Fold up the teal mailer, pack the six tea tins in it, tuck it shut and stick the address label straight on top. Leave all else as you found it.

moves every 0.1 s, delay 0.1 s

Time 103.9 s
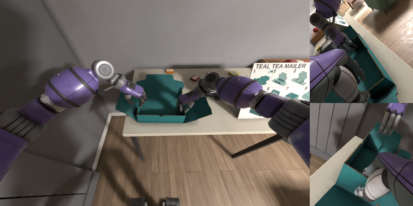C550 R540623336490598482400490499000t516539624i522551626m504551625r488549621e593558283 L478603337496599510400496504022t515473624i521437624m504436625r488434622e407564282 E500550

L500516500t500498500i500500501m500501500
L500521500t500495499i500501500
L500521500t500501500i500498500
L500521500i500499500m500499500
L500519500t500500501i500502500m500503500r500503500
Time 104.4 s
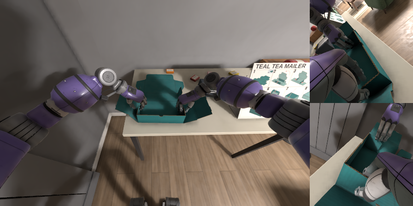C550 R540623336490598482400490499000t516539624i522551626m504551625r488549621e593558283 L478612337496599510400496504019t515470624i521436625m504436625r488435621e408567281 E500550

L500512500t500497500i500504500m500505500r500505500
Lt500496500
Lt500495500i500504500m500505500r500505500
Li500504500m500505500r500505500
Lt500497500i500504500m500505500r500505500
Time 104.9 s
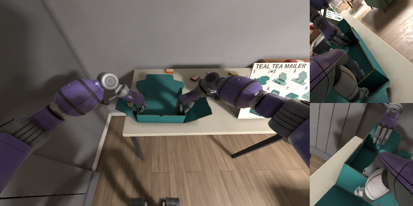C550 R540623336490598482400490499000t516539624i522551626m504551625r488549621e593558283 L478616337496599510400496504010t515466624i521441625m504442625r488441622e409569280 E500550

Lt500496500i500504500m500505500r500505500
Lt500496500i500504500m500501500r500505500
Lt500496500i500505500r500505500
Lt500496500i501500500r500501500
Lt500496500r500500499
